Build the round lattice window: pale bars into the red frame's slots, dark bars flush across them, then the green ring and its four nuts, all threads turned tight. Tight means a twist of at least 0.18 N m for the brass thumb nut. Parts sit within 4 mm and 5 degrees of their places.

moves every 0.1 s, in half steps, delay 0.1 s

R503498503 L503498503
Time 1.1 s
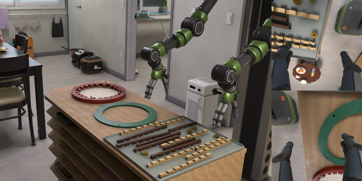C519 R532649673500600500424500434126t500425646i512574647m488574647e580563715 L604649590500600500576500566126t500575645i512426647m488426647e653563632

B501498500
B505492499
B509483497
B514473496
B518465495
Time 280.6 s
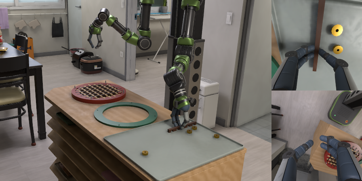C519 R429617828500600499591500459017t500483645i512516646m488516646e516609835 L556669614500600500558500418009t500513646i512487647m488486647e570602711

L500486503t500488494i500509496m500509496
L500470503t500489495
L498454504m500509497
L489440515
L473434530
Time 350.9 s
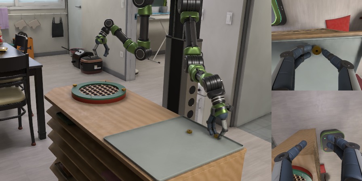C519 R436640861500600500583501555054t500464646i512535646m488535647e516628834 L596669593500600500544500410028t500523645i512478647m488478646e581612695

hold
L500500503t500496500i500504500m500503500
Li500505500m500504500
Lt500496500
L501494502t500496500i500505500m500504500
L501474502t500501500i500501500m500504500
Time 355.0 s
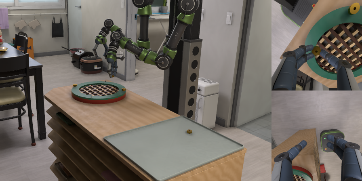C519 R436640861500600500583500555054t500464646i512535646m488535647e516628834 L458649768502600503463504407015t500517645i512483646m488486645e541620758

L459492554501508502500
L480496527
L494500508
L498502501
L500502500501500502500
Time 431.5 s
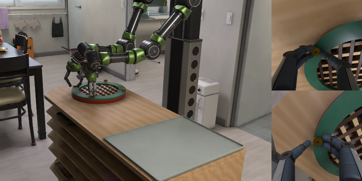C519 R406662742500600499600500507032t500475646i512524647m488525647e484612806 L438662698500600500474500597014t500516644i512484646m488487646e520597719

Lm500511495
hold
hold
hold
Lt500489496i500513495m500508497
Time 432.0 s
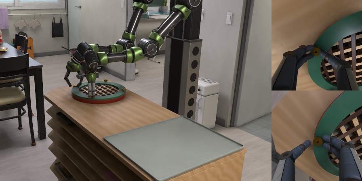C519 R406662742500600499600500507032t500475646i512524647m488525647e484612806 L438662698500600500481500598015t500516644i512482647m488486646e519595718

L498494501t500496499i500504499m500503499
Lt500501500i500499500m500499500
Lt500502500i500498500m500498500
Lt500503500i500498500m500497500
L498496501500494500500t500504500i500497500m500496500
L497496500500454500500t500506501i500495500m500493500
L497496497498408501500i500496500m500492500
L499496496500372500500m500492500
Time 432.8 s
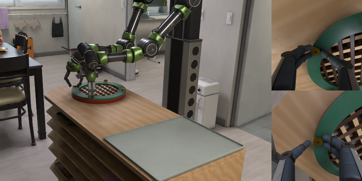C519 R405663742500600499600500507032t500475646i512524647m488525647e484612806 L437662698500600500471500596026t500522645i512478647m488479646e521598719

L503496497500358500500t500502500m500497500
L503496500501358502500
L501498502500368503500m500502500
L501500502500406503500
L501500502500448503500
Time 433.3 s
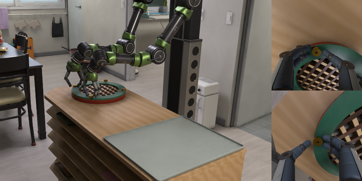C519 R406662742500600499600500507032t500475646i512524647m488525647e484612806 L438662697501600500406501534032t500525645i512476647m488475646e533608727

hold
hold
hold
hold
Lt500496500i500505499m500503500
L501500502t500490500m500510500
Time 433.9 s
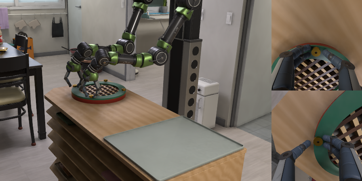C519 R406662742500600499600500507032t500475646i512524647m488525647e483612806 L438662697500600500402500519031t500524645i512477647m488477646e534609728

Li500505500
Lt500496500i500504500m500504500
Lt500501500i500504500m500499500
Li500505500
Lt500499500i500502500m500501500
Lt500490497i500505498m500508498
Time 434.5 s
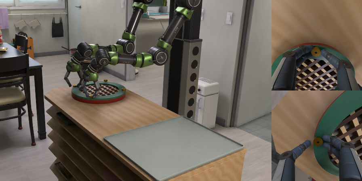C519 R406663742500600499600500507032t500475646i512524647m488525647e484612806 L437662697500600500402500519017t500517645i512484646m488483647e534609728

Lt500483493i500510496m500513496
Lt500485494i500508496m500511496
L501498502498512501500i500509497m500511496
L503498503498526501500
L503498503498538501500
L503498503500542500500
L501498502500532500500
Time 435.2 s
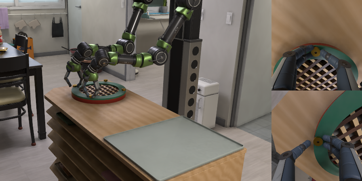C519 R405662742500600499600500507032t500475646i512524647m488525647e484612806 L437662697500600499405500533016t500517645i512484646m488484646e533608727

hold
Lt500485494i500511496m500511496
Lt500484493i500512495m500513495
Lt500483493i500513495
Lt500484493
L501496502501508502500
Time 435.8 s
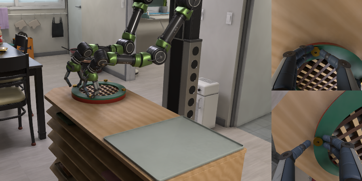C519 R405663742500600499600500507032t500475646i512524647m488525647e484612806 L437662697500600500409500542014t500515644i512484646m488484646e532607726

L501496502500522500500
L501496502500534500500
L501496502500540500500
L501496502500544500500
L501496502500546500500
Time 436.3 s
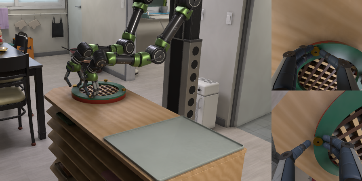C519 R406662742500600499600500507032t500475646i512524647m488525647e484612806 L438662697500600500421500562014t500515644i512483646m488485646e530606724

L501496502501540502500
hold
hold
hold
hold
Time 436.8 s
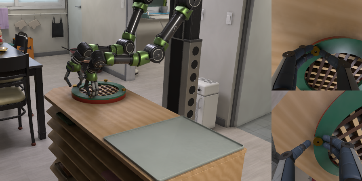C519 R406662742500600499600500507032t500475646i512524647m488525647e484612806 L438662698500600500431500572014t500515644i512483646m488485646e528604723

hold
R503500500501500502500t500509500i500492500m500491500 Lt500492497i500508497m500505498
Rt500503499i500498499m500498499 Lt500501500i500501500m500501500
Rt500510497i500492498m500492498 Lt500502500i500499500m500498500
Rt500505500i500501500m500495500 Lt500503500i500498500m500497500
Rt500503501m500497501 L499496498t500503500i500497500m500496500
R501498502t500496501m500497501 Lt500506500i500495500m500494500
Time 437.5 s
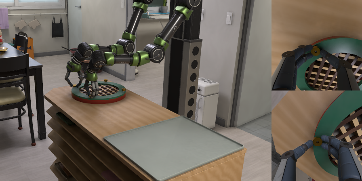C519 R406663742500600500600500507019t500483645i512521646m488517646e484612806 L438662698500600500431499572020t500519645i512480646m488482646e528604723

Rt500502499i500497499m500498499 Lm500493500
Rt500511495i500490497m500492496 Lt500504501m500493500
Rt500520491i500484495m500486494 L503496503t500502501i500499500m500496500
Rt500519492i500485495m500486495 L503492503m500499501
R501496502500512500500t500517492 L503486503t500501500m500501500
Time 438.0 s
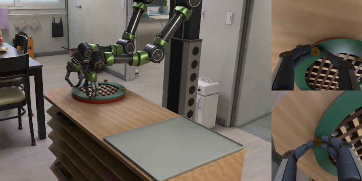C519 R406663742500600500600500507015t500485644i512519646m488515645e484612806 L437662697500600500431499572032t500524646i512476647m488475646e528604722

R501496502500526500500m500487495 L503482500
R501496504500538500500i500485495 L503478500m500501500
R501496504500542500500t500518492i500484494m500485494 L503480500
R501498504501544502500t500519491 L503482503
R501496504501542502500i500484494 L503486503
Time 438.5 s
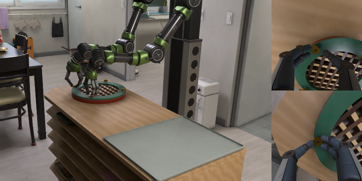C519 R405663742500600500599500485014t500485644i512519646m488514646e482611803 L437658697500600500431499572032t500525645i512476647m488476647e528604722

R503496503501532502500 L503490503
hold
R503496503500508500500
hold
hold
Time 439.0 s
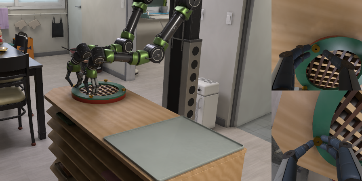C519 R405663743500600500596500471014t500485644i512519646m488514645e481609802 L437657697500600500431499572032t500525645i512476647m488476647e528604723

hold
hold
R501496502500514500500
R503496503500528500500
R503496503500540500500t500518492m500488495
R503496503500544500500
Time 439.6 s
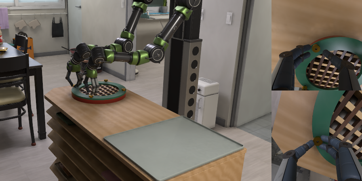C519 R405663743500600500592500460013t500486644i512519646m488512645e480608800 L437657697500600500431499572032t500525645i512476647m488476647e528604723

R501496502500544500500
R501496502501542502500
R503496500501532502500t500517492m500491496
hold
hold
